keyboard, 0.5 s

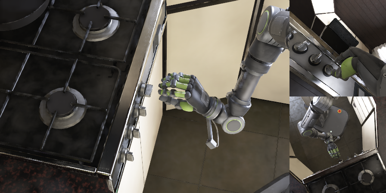R 17 1085 713, -98 6 21, -6 -100 2, 26, tips 16 28 114, 25 69 114, 6 72 115, -11 72 111, -28 73 99. Camera 1907, -3 84 54, 100 3 0

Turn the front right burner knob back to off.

> a28 f1 w7 x17 thumb 0 9 -1 index 0 -5 -2 middle 0 -9 -1 ring 0 -8 0 little 0 5 0
